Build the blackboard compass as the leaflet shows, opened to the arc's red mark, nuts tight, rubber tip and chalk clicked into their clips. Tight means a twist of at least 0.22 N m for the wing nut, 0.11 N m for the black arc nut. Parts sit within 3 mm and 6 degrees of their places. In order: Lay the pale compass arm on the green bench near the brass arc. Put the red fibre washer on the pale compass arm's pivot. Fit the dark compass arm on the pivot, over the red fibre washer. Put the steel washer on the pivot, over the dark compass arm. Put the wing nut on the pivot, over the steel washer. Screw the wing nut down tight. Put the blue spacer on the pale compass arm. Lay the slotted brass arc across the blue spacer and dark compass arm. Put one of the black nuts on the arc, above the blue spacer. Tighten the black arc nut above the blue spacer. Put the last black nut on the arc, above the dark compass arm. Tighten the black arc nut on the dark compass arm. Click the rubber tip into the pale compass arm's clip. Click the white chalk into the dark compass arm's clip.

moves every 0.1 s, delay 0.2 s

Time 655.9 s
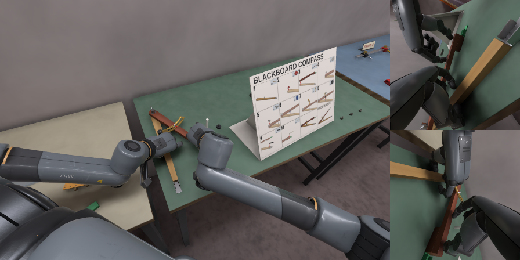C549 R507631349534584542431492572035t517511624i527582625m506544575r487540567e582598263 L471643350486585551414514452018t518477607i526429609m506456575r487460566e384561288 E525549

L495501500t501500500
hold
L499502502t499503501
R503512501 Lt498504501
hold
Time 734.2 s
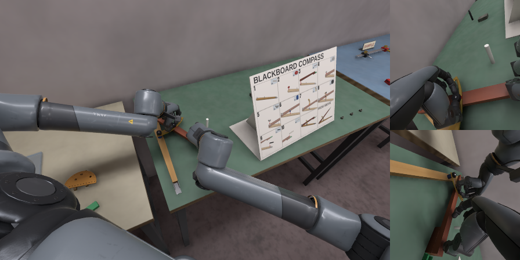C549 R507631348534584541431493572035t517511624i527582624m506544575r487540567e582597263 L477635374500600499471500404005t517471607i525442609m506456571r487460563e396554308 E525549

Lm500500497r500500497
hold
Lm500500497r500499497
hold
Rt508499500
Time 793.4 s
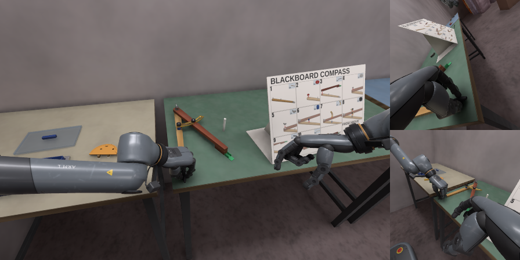C540 R559593318462587468436500577036t517510624i527582625m506544575r487540567e614596240 L490624341504599515413511453001t516467623i524446625m506455563r487458556e393549281 E490539

Lt500501500i500499500r500501500
Lt500502500i500499500r500501500
Lt500502500i500499500
Lt500503500i500498500
Lt501507501i501493500m500500502r500500502
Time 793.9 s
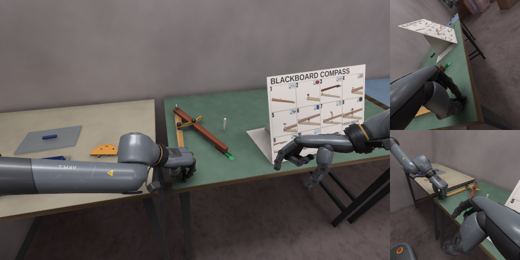C540 R559593318462587468436500577036t517510624i527582625m506544575r487540567e614596241 L490624341504599515412511453002t515468623i524444625m506455563r487458556e393549281 E490539

Lt501510501i501490500m500501505r500501505
Lt502511501i501492500m500500506r500501507
Lt502511501m500500506r500501506
Lt502510501i500499500m500500505r500501505
Lt502509501m500501505
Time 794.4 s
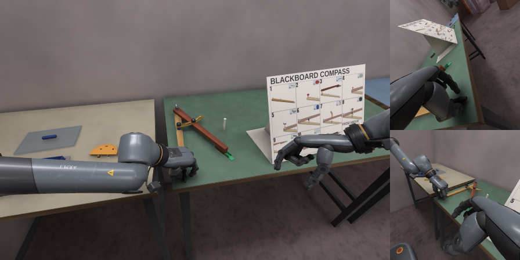C540 R559593318462587468436500577036t517510624i527582625m506544575r487540567e614596241 L491624341504599516412511453012t516473623i525434625m506455570r487459563e393549281 E490539

Lt502509501r500500502
hold
hold
L498501499t501507502
L498497499
L498488499
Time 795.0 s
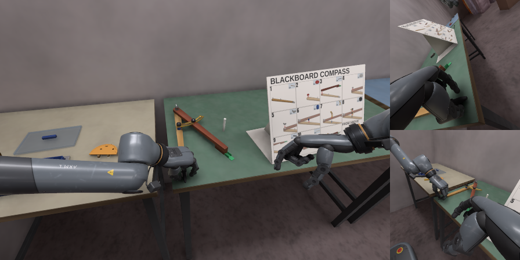C540 R559593318462587468436500577036t517510624i527582625m506544575r487540567e614596241 L491624341504599515412511453015t517477623i525434625m506456575r487460566e393549281 E490539

L500479500t499498500
L501477500t499492499
L500481500t499491499
L500489499
hold
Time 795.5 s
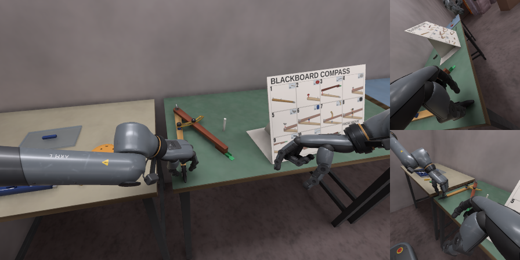C540 R559593318462587468436500577036t517510624i527582625m506544575r487540567e614596241 L490615341504599515413511453015t517476624i525434625m506456575r487460566e393542280 E490539

hold
hold
R500498500 L500498501
R500493500e499494500 L500493500e501490500
R500485500e499486500 L500485500e501482500
R500478499e500480500 L500478500e500478500
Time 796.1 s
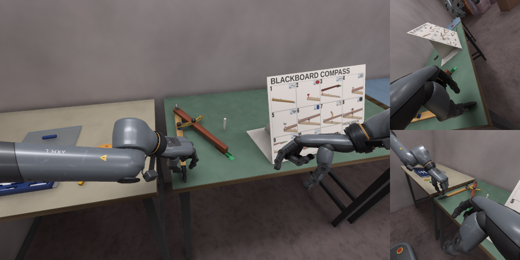C540 R559593318462587468436500577036t517510624i527582625m506544575r487540567e614596241 L490613341504599515413511453012t517474624i525434625m506456575r487460566e393540279 E490540

R500473499e501478502 L499474500e500476499
R500476500e501478501 L499476500e500477499
R500479501e500479500 L500479500e500478500
R500479500e500479500 L500479500e500479500
R500480500e500480499 L500480500e500480500
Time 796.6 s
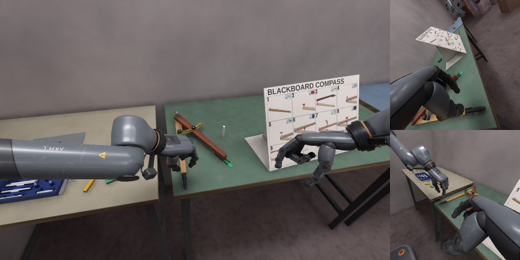C540 R559591318462587468436500577036t517510624i527582625m506544575r487540567e614595241 L490612341504599515413511453012t517474624i525434625m506456575r487460566e393539279 E490539

R500480500e500480499 L500480499e500480500
R500479500e500479500 L500479499e500479500
R500482500e499480498 L500481500e500481500
R500488500e498484496 L500488500e500486501
Re499492497
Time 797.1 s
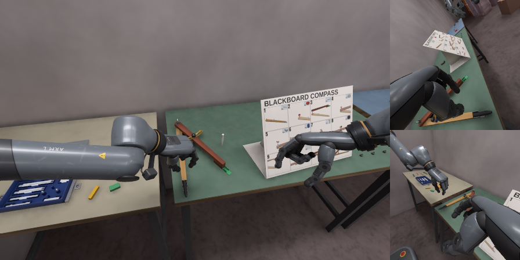C540 R559591318462587468436500577036t517510624i527582625m506544575r487540567e614597241 L490612341504599515413511453012t517474624i525434625m506456575r487460566e393540279 E490539

hold
hold
hold
hold
R497501503502500499500t500499500 L495500498498498499500
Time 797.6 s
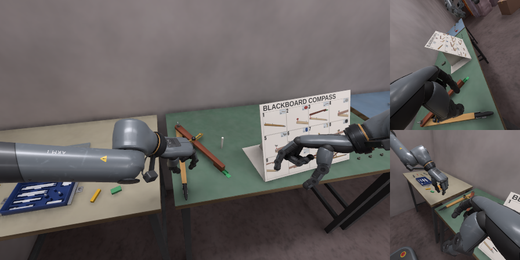C540 R559593318462587468436500577036t517510624i527582625m506544575r487540567e614596240 L490614341504599515413511453012t517474624i525434625m506456575r487460566e393541279 E490539

R494504509504501497500t500508499i499491499m500500499r500500499 L489501495496495498500
R490509517508502494500t500501500i500498500m500500499r500500499 L480502492494492496500
R486512523511502492500t500503500i500496500m500499500r500501500 L472502489491489494500
R483515529514503489500t500502500i500497500m500500501r500500501 L463504486488485493500
R480518533516504487500t501516498i499484498m500500498r500500498 L458505483486483492500
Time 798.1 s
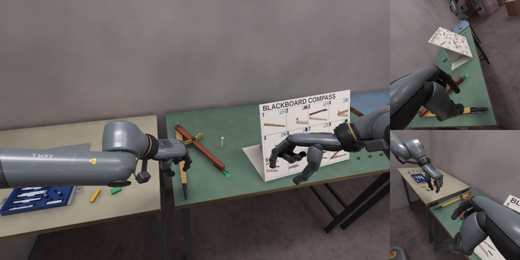C540 R555597325468592478437497578031t517513624i526578625m506544574r487540566e614595243 L482615337508599507419511442012t517474624i525434625m506456575r487460566e387541273 E490539

R479520536518504487500t500501500i500499500m500501500r500499500 L455505481485482490500e478492460
R479520536518503487500t499502500i500498501 L454505480486481488500e481491457
R478521537518503487500t500502500i500498500m500500501r500500501 L454505481487481488500
R478522538519504486500t501518497i499483496m500500498r500501498 L455505481487482488500
R477523539520504486500t500501500i500499500m500499500r500501500 L461505483489485489500
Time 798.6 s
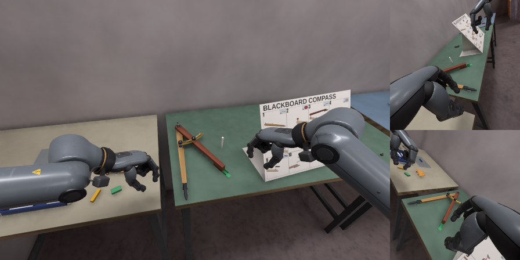C540 R545608345491599508440488579020t517520623i526570625m506544575r487540566e615591254 L459617327529595488446506416012t517474624i525434625m506456575r487460566e376538251 E490539

R476524541520504486500t499499500i500503501m500500501r500500501 L468505486492487491500
R475526543521505485500t500505499i500497499m500500499r500500499 L478503491494491494500
R474527545522504484500t500499501i500501501m500500501r500500501 L486502494496494496500
R473528545522504484500t500505499i499495499m500500499r500500499 L493501498
R473528544522504484500t499496501i500505501m500500501r500500501 L498500499499500499500
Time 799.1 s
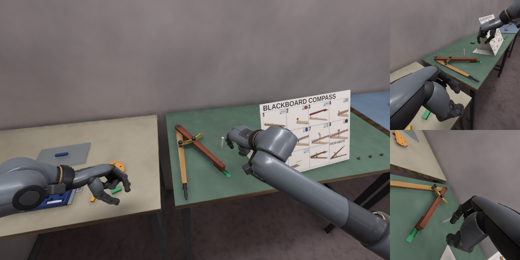C540 R535619366517590539441477578008t517529622i525563623m506544574r487540565e607598267 L445619321546587484465501406012t517474624i525434625m506456575r487460566e373536238 E490539

R475526539519503486500
R479522533516503488500
R485516524512502491500
R490511515508501494500
R495505507505500497500
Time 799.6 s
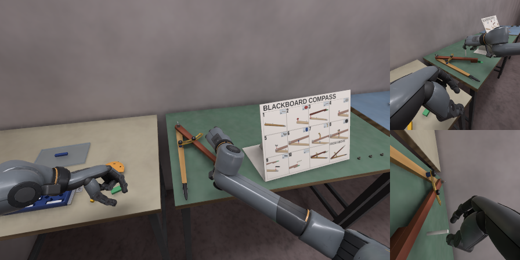C540 R523632389542564565439467572013t516526623i525567624m506544575r487540566e583613279 L444619320547586483466500406012t517474624i525434625m506456575r487460566e373536236 E490539

hold
hold
hold
hold
R502503503
R505506506t501504500i500498500m500500499
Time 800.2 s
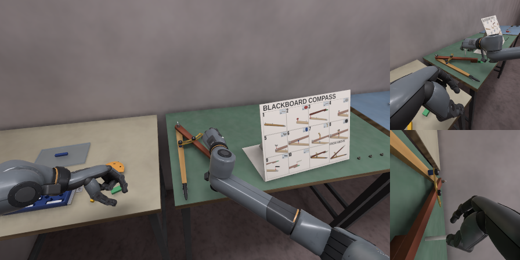C540 R522633391543560567438466571013t516526623i525567624m506544575r487540566e580613280 L443619320547586483466500406012t517474624i525434625m506456575r487460566e373536236 E490539

R509510509t500501500i500500501m500500501
R512514512500501501500t501503500i500499500m500499500
R512515513t501506499i500495499m500500498r500500498
R510513512t500501500i500498500m500501500r500499500
R508510510t500503499i500496499m500500499r500500499
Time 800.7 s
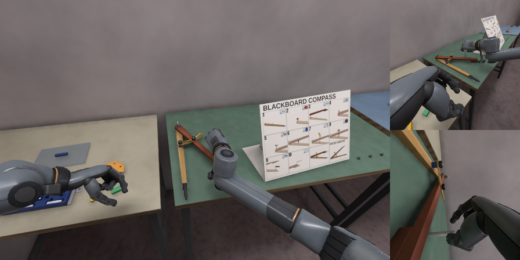C540 R527639396544560567439465571008t517529623i525565624m506543574r487541566e580613281 L443619320547586483466500406012t517474624i525434625m506456575r487460566e373536236 E490539

R506508508t499498501i500502501m500500501r500500501
R504505506t500502500i500498500m500500499r500501500
R503503504t500498501i500501501m500500501r500500501
hold
hold
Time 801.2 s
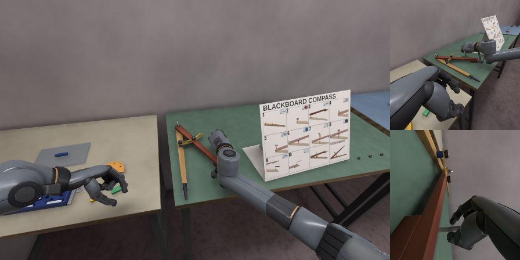C540 R530643400544560567439465571006t517531623i525563625m506544574r487541566e579613282 L443619320547586483466500406012t517474624i525434625m506456575r487460566e373536236 E490539

hold
Rt500506500i500494500
hold
Rt500506500i500494500
Rt500505500i500494500
Rt500505500i500494500
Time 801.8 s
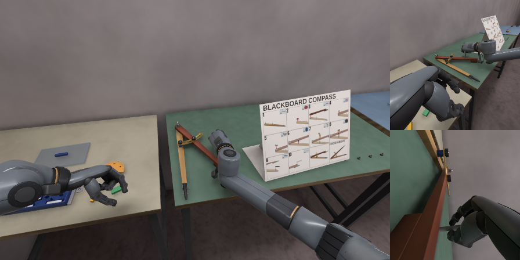C540 R530643400544560567439465571000t517535624i525558625m506544575r487540566e579613282 L443619320547586483466500406012t517474624i525434625m506456575r487460566e373536236 E490539

Rt500503499i499496498
Rt501507497i499493496m500500497r500500497
hold
R500499500t501509498i499492498m500500497r500500497
R500498500t502509498m500500497r500500497
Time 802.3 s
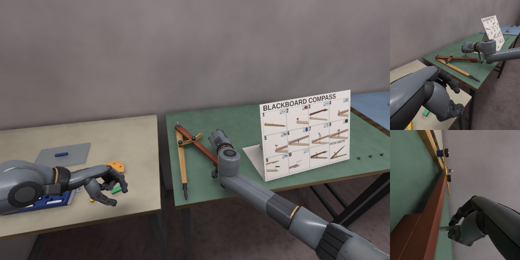C540 R530643400544560567439465571000t516536623i524556624m506544572r487540564e579613282 L444619320547586483466500406012t517474624i525434625m506456575r487460566e373536236 E490539

R500494500t502508498m500500497r500500497
R500489500
R500485500i499492497m500500497r500501497
R500480500
R500480500
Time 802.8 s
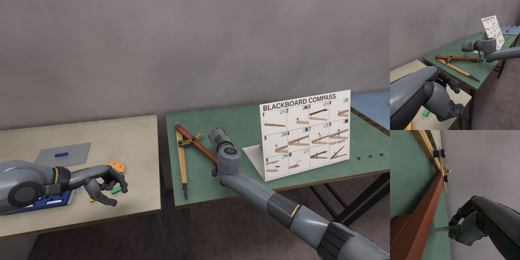C540 R530640400544560567439465571000t516537624i524556626m506544569r487540561e579612282 L444619320547586483466500406012t517474624i525434625m506456575r487460566e373536236 E490539

R500484500m500501498r500501499
R500490500
hold
hold
R500500499
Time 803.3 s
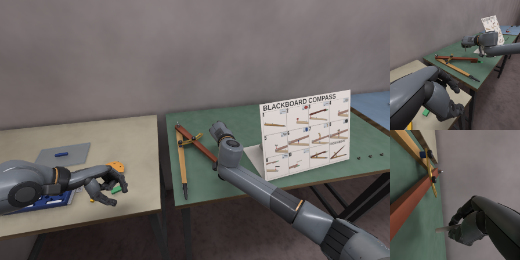C540 R530632401544560567439465571000t516537624i524556625m506545566r487542558e581610283 L444619320547586483466500406012t517474624i525434625m506456575r487460566e373536236 E490539

hold
hold
R500500498499502502500
R501501496497506504500
R502501493496510507500e493503500
R502501491495514510500t503508498
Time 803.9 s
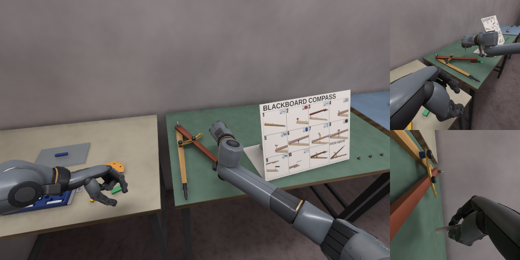C540 R530632400544562565441465573000t516537624i524556625m506545565r487542558e580611283 L443619320547586483466500406012t517474624i525434625m506456575r487460566e373536236 E490539

R502502488494518513500
R503502486493521515500
R504503485492522515500
R505503484492522515500 L500500500
R505503484492522516500
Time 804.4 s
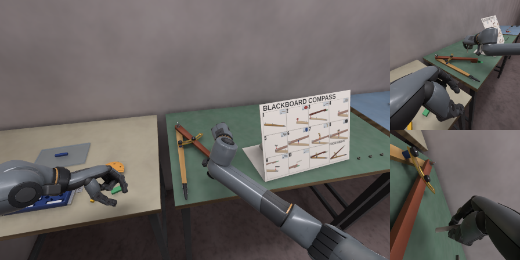C540 R532634393545578543475464590000t516537624i524556625m506545565r487542558e571616282 L443619320547586483466500406012t517474624i525434625m506456575r487460566e373536236 E490539

R505503485492522516500
R505503485492523516500
R505503485494523516500
R505504484497522515500e486505495
R506504483500521515500
